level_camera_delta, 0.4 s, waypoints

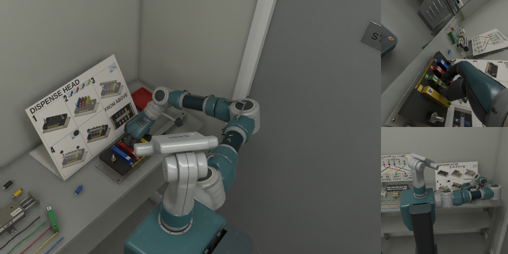R -64 1261 1078, -24 97 12, -61 -6 -79, 10, tips 15 34 124, 23 59 125, 6 59 125, -10 40 64, -21 39 57. Base. Camera 1331, 9 73 68, 99 -12 0

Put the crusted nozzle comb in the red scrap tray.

R500496500500500500490t504528488i498487495m500488495r500500496l500500497 B500500500
